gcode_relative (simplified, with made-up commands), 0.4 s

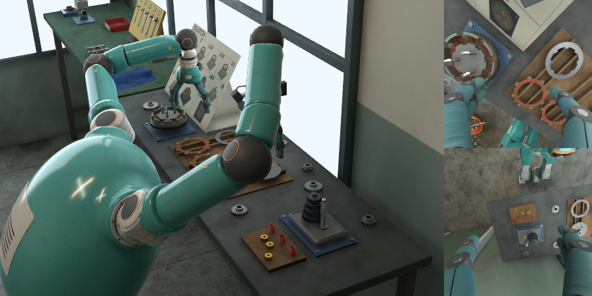R 397 -187 361, 0 0 -100, 0 100 0, 126, tips 0 -75 146, 12 74 147, -12 74 147. L 408 519 134, 0 0 -100, 68 -74 0, 110, tips 0 64 147, 12 -63 147, -12 -63 147. Base. Camera -108 -1412 1070, 27 83 -49, 94 -33 -4

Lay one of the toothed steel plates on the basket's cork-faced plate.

T2 G91 G1 X65.1 Y-49.8 Z-11.7 A0.0 B-0.5 C-3.0 S113.5
T2 M100 (thumb) 0.0 4.5 -1.7
T2 M100 (index) 0.0 -3.7 -1.7
T2 M100 (middle) 0.0 -3.7 -1.7
